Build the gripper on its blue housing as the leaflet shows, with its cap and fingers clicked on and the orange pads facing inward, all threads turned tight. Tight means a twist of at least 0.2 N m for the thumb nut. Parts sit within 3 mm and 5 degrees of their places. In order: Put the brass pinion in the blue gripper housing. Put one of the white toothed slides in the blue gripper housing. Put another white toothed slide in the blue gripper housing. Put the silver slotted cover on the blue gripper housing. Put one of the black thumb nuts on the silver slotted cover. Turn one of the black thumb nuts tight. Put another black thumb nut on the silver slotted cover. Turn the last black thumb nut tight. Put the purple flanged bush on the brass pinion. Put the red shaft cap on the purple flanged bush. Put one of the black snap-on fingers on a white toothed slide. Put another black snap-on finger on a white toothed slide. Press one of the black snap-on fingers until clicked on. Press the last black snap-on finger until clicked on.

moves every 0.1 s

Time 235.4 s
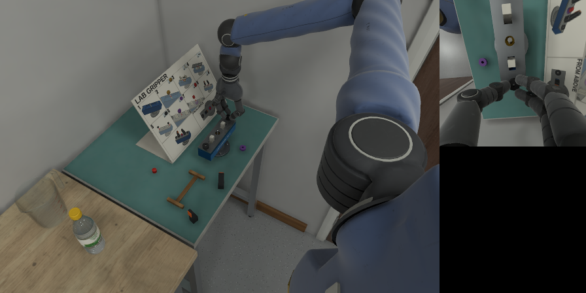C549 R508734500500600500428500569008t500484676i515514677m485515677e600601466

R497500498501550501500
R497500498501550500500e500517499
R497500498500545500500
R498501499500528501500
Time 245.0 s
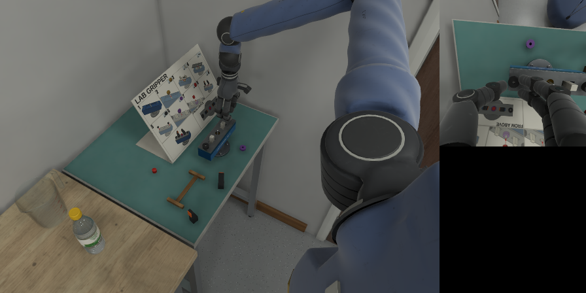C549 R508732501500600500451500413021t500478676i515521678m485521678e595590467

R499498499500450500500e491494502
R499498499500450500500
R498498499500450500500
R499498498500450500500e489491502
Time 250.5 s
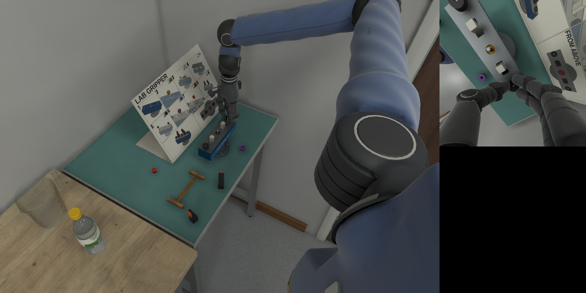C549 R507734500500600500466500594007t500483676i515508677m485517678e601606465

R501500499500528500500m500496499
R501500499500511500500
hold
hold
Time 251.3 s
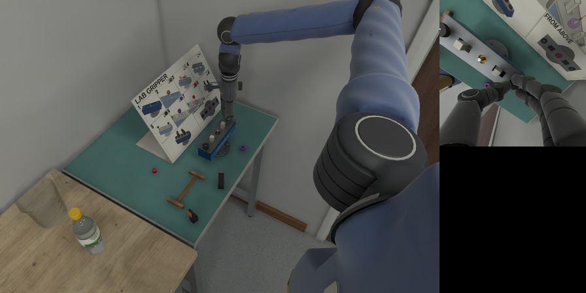C549 R507732500500600500491500600004t500485676i515507677m485516678e603608465

R501492499500479500500t500489501i500515501m500510500
R501496499500462500500t500492501i500515501m500506500e495492502
R501498499500453500500i500513501e493492503
R500499499500451500500
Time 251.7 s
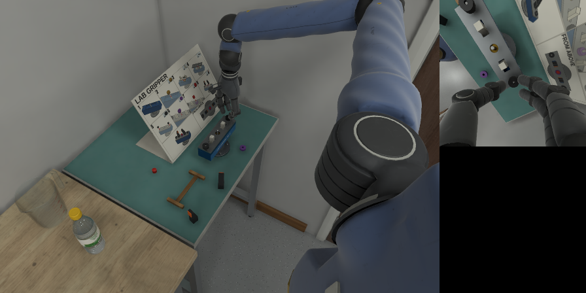C549 R508730500500600500446500584024t500476677i515521678m485524678e603604465

R501499499500451500500e491488504
R501499500500451500500
R501498500500452500500e492491503
R500498500500451500500
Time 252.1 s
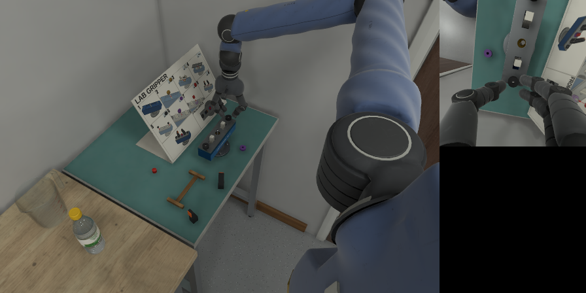C549 R508730500500600500404500527025t500475677i515523678m485524678e601599466

R500499500500450500500e492492503
R501499500500451500500
R500498500500451500500
R500498500500451500500e489490503
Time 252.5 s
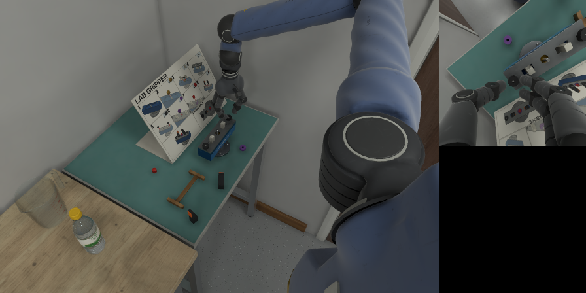C549 R508730501500600500411500455025t500475677i515523678m485524678e598594466

R499499500500452500500
R500499500500452500500e489491503
R499498499500451500500
R499498499500451500500e491492502
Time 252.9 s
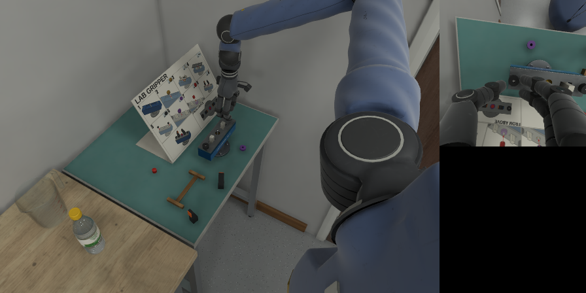C549 R507730501500600500464500407025t500475677i515523678m485524678e595589467

R499499499500452500500
R499498499500451500500e491493502
R499498498500451500500
R499499498500452500500e490492502
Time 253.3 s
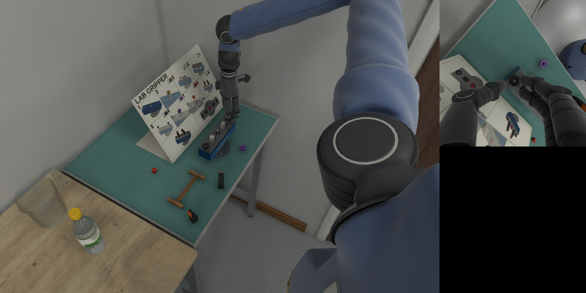C549 R507730501500600500535500406025t500475677i515523678m485524678e593585467

R500499498500452500500
R500498498500451500500e490494502
R499498498500452500500
R500499498500452500500e490494502
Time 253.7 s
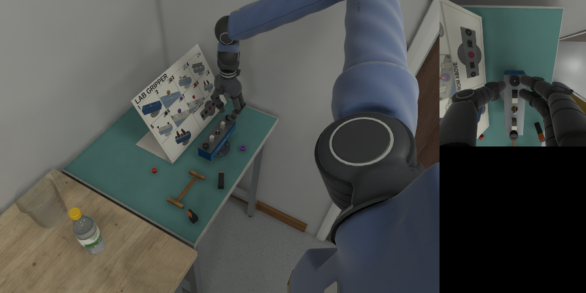C549 R506730501500600500588500453025t500475677i515523678m485524678e590581468

R500499498500451500500
R500498498500451501500
R501498497500452500500e491494501
R501501498500461500500
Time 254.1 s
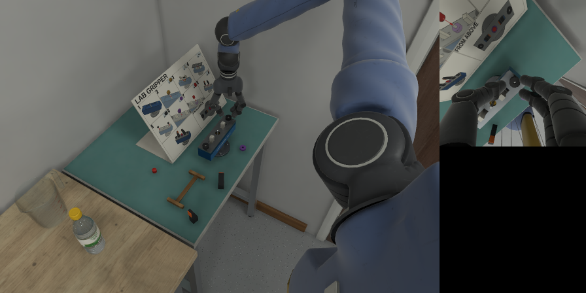C549 R506730500500600500597500524025t500475677i515523678m485524678e587576468

R501509498500479500500
R501513499
R501512499
R500508499
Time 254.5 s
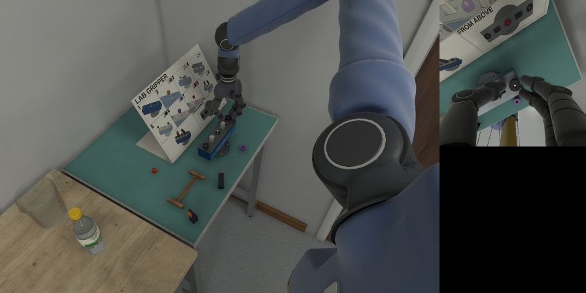C549 R506735500500600500591500542025t500475677i515523678m485524678e584577468

hold
Rt500499500
hold
Rt500499500
R501499499t500505500i500495500m500495500
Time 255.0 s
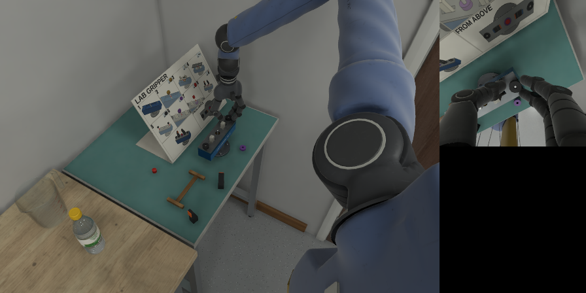C549 R506736500500600500591500542025t500476676i515523678m485524678e583577468

R502498498
R503498498i500495500m500499500
Rt500505500i500499500m500501500
R501498499500502500500t500502499i500498499m500498499
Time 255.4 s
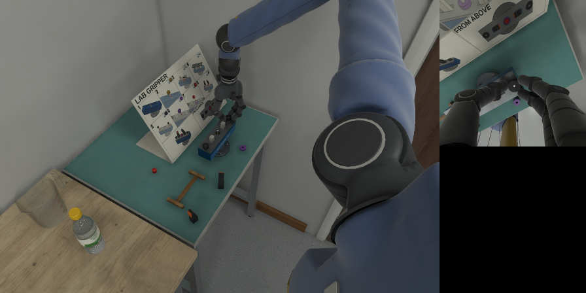C549 R507736500500600500591500541018t500480677i515519678m485522678e584577468

R501498499500507500500t500509496i500492497m500491497
R501498499500513500500t500516493i500486495m500485495e498509502
R500498499500520500500t500520491i500484494m500484495
R500498499500526500500t500521490i500484493m500487495
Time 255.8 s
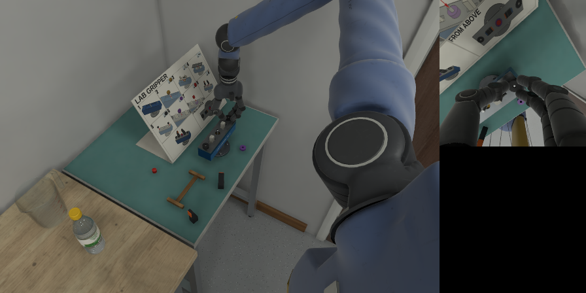C549 R507736500500600500597500524012t500482676i515517678m485517677e585578468

R501498499500529500500t500515493i500488495m500490496
R501497499500529500500m500491497e500509501
R501497499500526500500t500517493i500487495m500489496
R501497499500521500500t500519491i500485494m500487495
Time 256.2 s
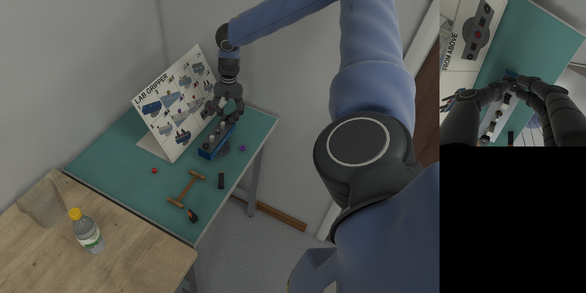C549 R507736501500600500599500483011t500483675i515516677m485517677e586581468

R501497499501513500500t500520491
R501498499501507500500i500485494m500486495
hold
hold
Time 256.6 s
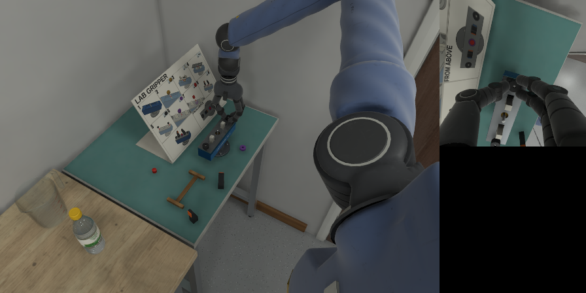C549 R507736501500600500595500470011t500483675i515516677m485517677e587581468

R501498499500517500500e500507501
R501498499500531500500
R501498499500526500500
R501498498500514500500
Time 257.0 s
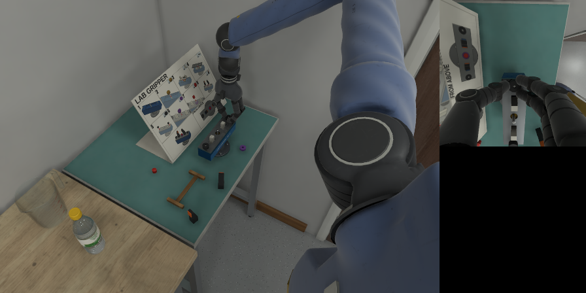C549 R507736501500600500582500443011t500483675i515515677m485517677e588583468

hold
hold
hold
R501498498500516500500e500508501
